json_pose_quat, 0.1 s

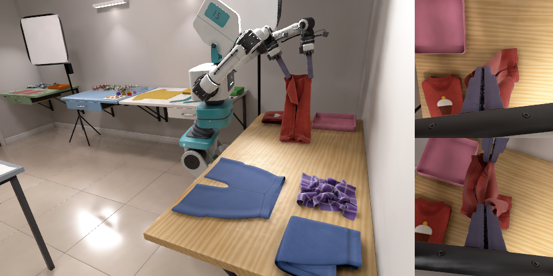R 457 30 1118, 48 -3 -88, -7 -100 -1, 2. L 572 23 1115, 14 -1 -99, -8 -100 0, 3. Base. Camera 415 -1455 1369, -27 89 -38, 96 26 -8
{"right": {"position": [0.457, 0.030, 1.118], "rotation": [0.006, 0.968, -0.035, 0.249], "gripper": 0.002}, "left": {"position": [0.572, 0.023, 1.115], "rotation": [0.003, 0.997, -0.038, 0.071], "gripper": 0.003}, "base": [0.000, 0.000, 0.000]}

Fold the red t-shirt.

{"right": {"position": [0.457, 0.030, 1.138], "rotation": [0.005, 0.968, -0.034, 0.249], "gripper": 0.000}, "left": {"position": [0.572, 0.023, 1.135], "gripper": 0.005}}
